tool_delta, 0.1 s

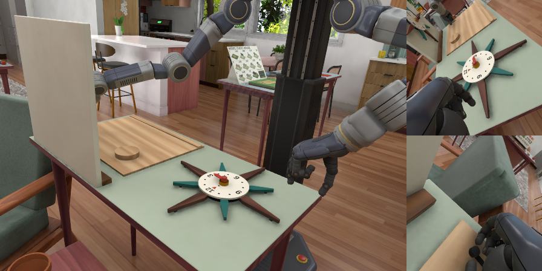R -464 434 1061, -1 100 0, -83 -1 56, 15, tips 17 26 106, 17 68 108, 6 44 74, -10 40 66, -22 39 59. L 249 320 554, 0 100 0, 81 0 -58, 35, tips 15 -12 124, 15 -81 126, 7 -44 75, -10 -40 66, -22 -39 60. Base. Camera 1217, 2 37 93, 100 -6 0

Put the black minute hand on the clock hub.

R500499501500500500499t500502500i500497500m500500500r500500499l500500500 L500500500500500500499t500500500i501501500m500500500r500500499l500500500 B500500500
